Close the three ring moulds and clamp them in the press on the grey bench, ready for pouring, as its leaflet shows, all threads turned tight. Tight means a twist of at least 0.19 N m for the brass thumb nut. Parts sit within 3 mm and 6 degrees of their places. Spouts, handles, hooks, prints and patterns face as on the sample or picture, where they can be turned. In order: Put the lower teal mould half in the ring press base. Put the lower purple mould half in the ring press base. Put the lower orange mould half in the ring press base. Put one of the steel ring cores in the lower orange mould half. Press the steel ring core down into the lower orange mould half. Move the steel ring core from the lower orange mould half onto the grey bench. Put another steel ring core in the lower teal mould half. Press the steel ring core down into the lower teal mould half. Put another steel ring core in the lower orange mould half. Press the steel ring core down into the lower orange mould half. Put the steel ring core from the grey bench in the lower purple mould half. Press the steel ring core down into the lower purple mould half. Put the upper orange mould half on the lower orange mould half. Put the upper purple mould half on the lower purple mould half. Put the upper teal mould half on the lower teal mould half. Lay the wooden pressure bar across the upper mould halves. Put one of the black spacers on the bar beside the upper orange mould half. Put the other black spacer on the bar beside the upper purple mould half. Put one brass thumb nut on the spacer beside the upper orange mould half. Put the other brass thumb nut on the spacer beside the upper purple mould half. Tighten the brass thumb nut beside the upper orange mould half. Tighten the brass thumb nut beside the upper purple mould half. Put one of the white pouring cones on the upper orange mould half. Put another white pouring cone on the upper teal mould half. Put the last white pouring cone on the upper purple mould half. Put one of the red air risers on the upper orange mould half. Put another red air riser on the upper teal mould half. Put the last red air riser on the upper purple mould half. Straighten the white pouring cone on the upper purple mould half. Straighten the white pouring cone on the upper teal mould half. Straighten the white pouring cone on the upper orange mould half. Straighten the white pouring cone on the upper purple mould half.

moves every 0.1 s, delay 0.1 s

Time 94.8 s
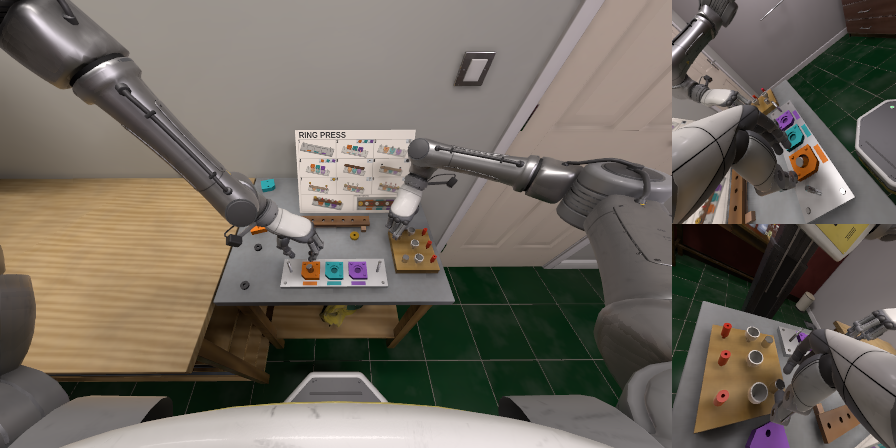C551 R552640358500600500443500418016t516528622i517573624m507546580r489543571e615565317 L477627330500600500400500499034t514474634i525424635m507425636r489457571e420498318 E500550

L451497506e402542464
L452499506e415547460
L458502505e441538466
L468503503
L480506502
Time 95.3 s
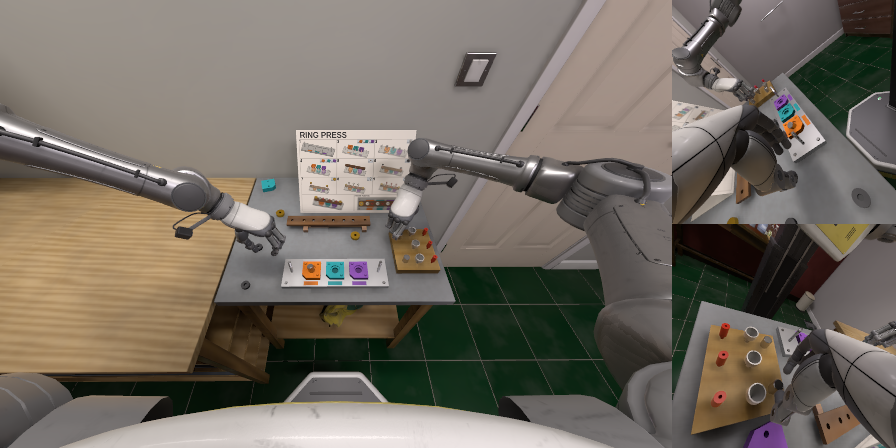C551 R553639358500600500443500418016t516528622i517573624m507546580r489543571e616565317 L453627333500600500400500499034t514474634i525424635m507425636r489457571e378515300 E500550

L489507501
L496505500
hold
hold
hold
Lt500501501i500498501
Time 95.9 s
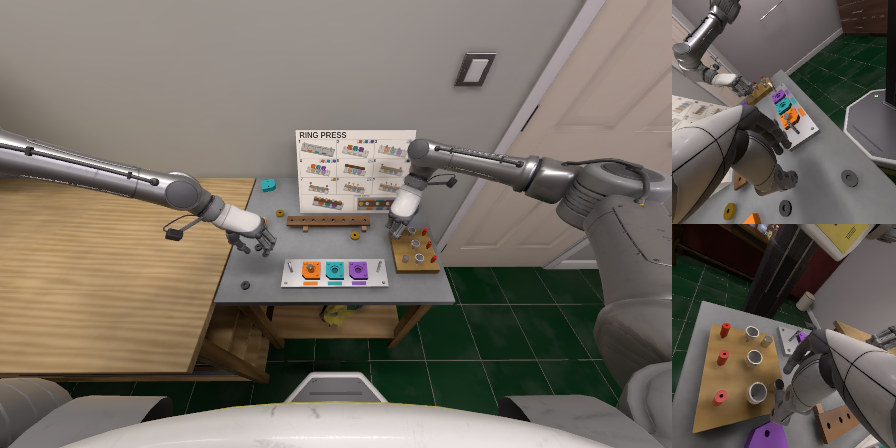C551 R552640358500600500443500418016t516528622i517573624m507546580r489543571e616565317 L448629334500600500400500499034t514474634i525424635m507425636r489457571e372520296 E500550

Lt499508502i499490503m499509494
Lt497521502i496477502m498524476
Lt495530499i495470499m499525460
Lt496528497i494474496m502518455
Li494486497m502504471
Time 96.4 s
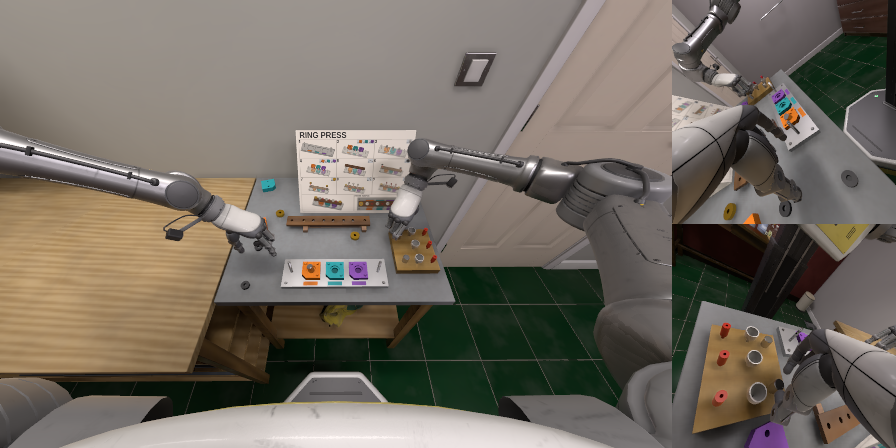C551 R552640358500600500443500418016t516528622i517573624m507546580r489543571e616565317 L448629334500600500400500499059t510498636i521397637m506450604r489457571e372520296 E500550

Li496495498m500502485
Lm500501494
Lm500501497
R500498499500501500500t500499500i500501500 Lt501497500i500506501
R498492496500506500500t499495500i499505500 L500499499t501493501i500509501
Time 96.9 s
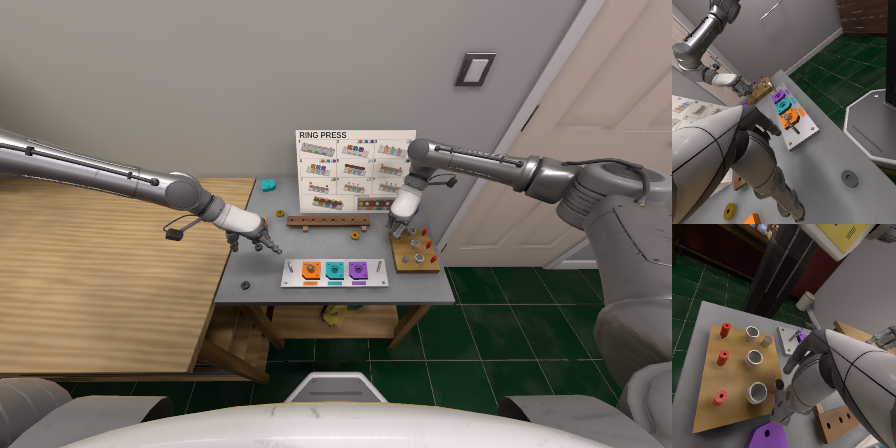C551 R552640358500600500443500418016t516528622i517573624m507546580r489543571e616565317 L448629334500600500400500499074t509510633i516388634m507453580r489457571e372520296 E500550

R494485493500511500500t499492500i499508500 Lt502490501i500512501
R486485487500515501500t498490502i499510502e511490494 Lt502490500i500511500
R479487482499518501500t498489505i500511505 Lt502490500i500511498
R476490480498519501500t497489509i500509508 L500499499t502490497i500510494
R474492480499519501500t497487510i500508509 Lt502490494i499510491
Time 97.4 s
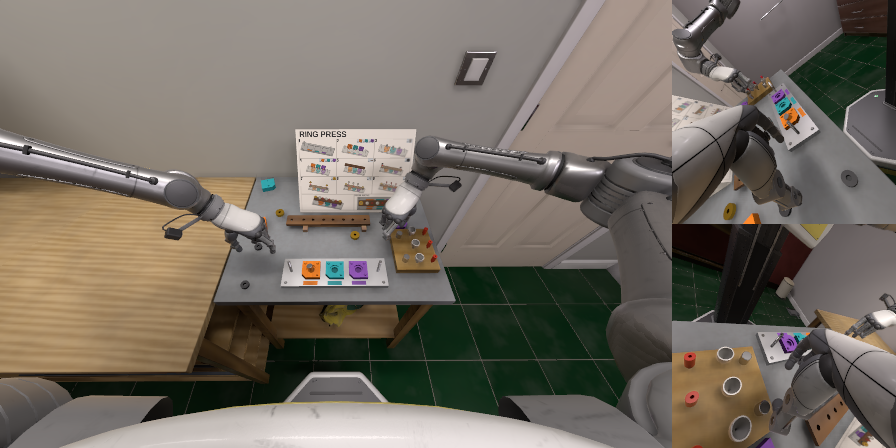C551 R545633352500600499424499435034t514516626i516586628m507547580r489543571e621560314 L448629334500600500400500499050t511496634i517407634m507453580r489457571e372519295 E500550

R474494479499519501500t498488506i500510506 Lt503490491i500510490
R474495479499519501500t498491502i500512503 L501498499500499500500t502490491i500510494
R474496479499519501500t499491500i500512501 L502492500498494500500t502490494i501510497
R474496479499518502500t499491500i500512500 L505487503496489500500t502491497i501503499e507487503
R474496478499518502500t498490500i500510499 L512486508495486499500t501493499i500504500e515483510
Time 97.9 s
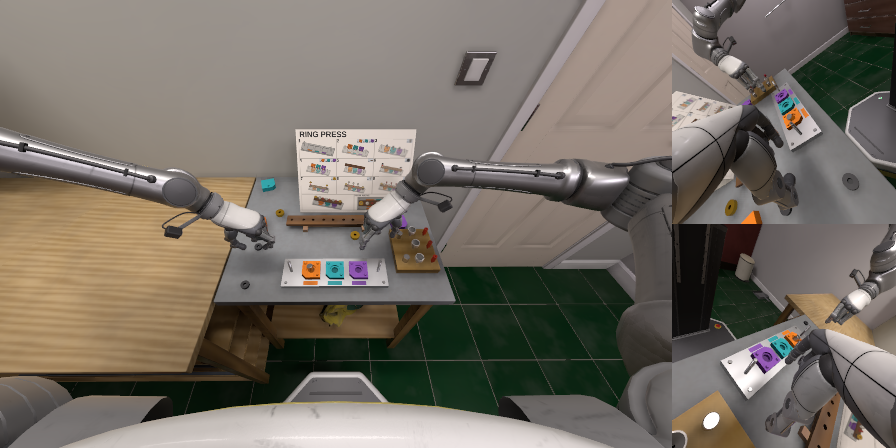C551 R531630342499600497406498465060t510500634i516604636m507547580r489543571e626558310 L448627334500600498400500493026t515479623i517423624m507453580r489457571e372518295 E500550

R475496478499519502500t499492499 L520489513495485499500i501503500e525482519
R475496479500519502500 L526495516494484499500t500496500i500504500
R474496479500519502500 L531499516494484499500t499502500i501506498m500500499r500500499
R474498478499519502500 L534502510495484498500t500499500i500501500m500500499r501500500
R474499478500518502500 L535503502495484498500t500499500m500501500
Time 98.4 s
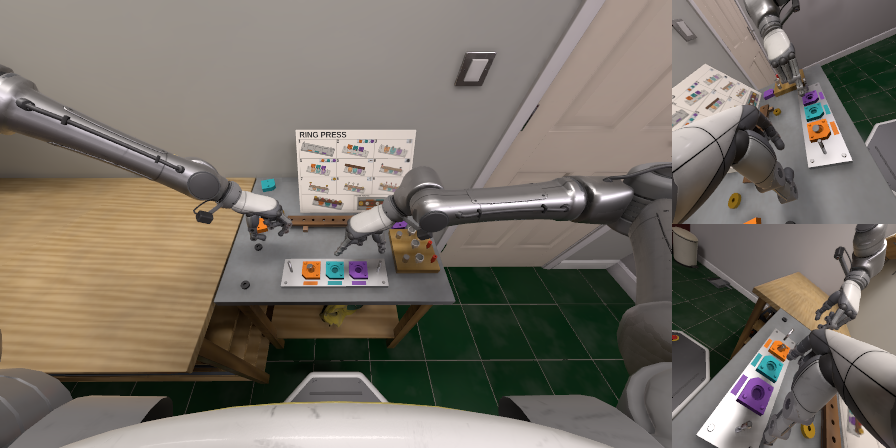C551 R517628331496600497400496500073t509490633i516612634m507547580r489543571e626560309 L461624342505599487406500465018t516474622i518428623m507453580r489457571e387508305 E500550

R474503478500518502500 L533504491495484497500m500500501
R474506479500519502500 L531506482496484497500
R477513482500519502500 L527510477496484497500e556494518
R482519485501519502500 L524514476496484497500
R489519491501517501500 L519521478495484496500
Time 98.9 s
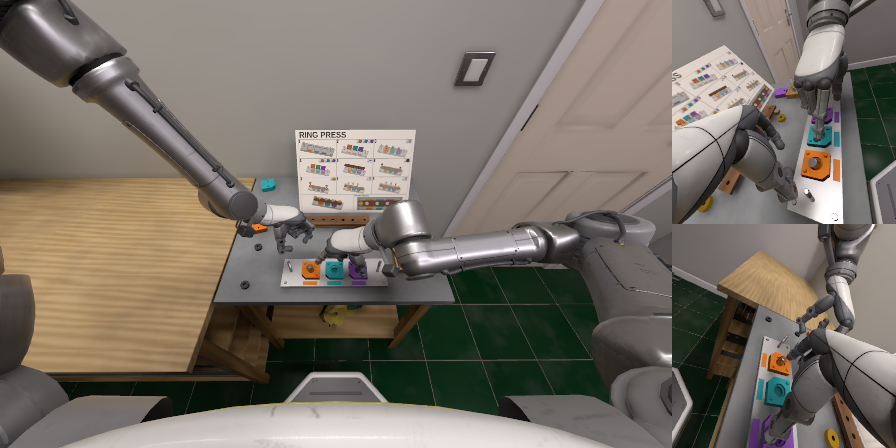C551 R504632321492600498406494534073t509490633i516612634m507547580r489543571e620583307 L478628335516597481422500438017t516473622i518426624m507453580r490457571e421497318 E500550

R495516496500513501500 L514526483496485496500
R498510499500508500500 L508525490497486496500
L503521495497488497500
R499500499501500500500 L500511498498493498500
hold
